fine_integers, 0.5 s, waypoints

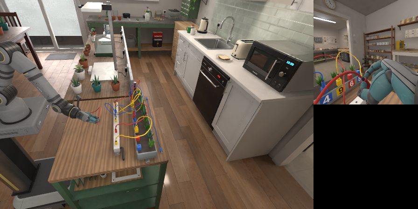R 537 -173 972, 81 10 -57, 30 -92 26, 2, tips 14 28 90, 17 47 92, 6 38 53. Base. Camera 665 -833 1595, 22 75 -63, 97 -24 6
53738,-17317,97227,26380,6003,14007,183,1413,2811,8978,1655,4735,9180,578,3773,5284,0,0,0

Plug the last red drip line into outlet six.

61239,-11957,90727,24907,-15,18893,0,1736,3355,8781,1675,4034,8681,579,3701,5353,-4,7,1
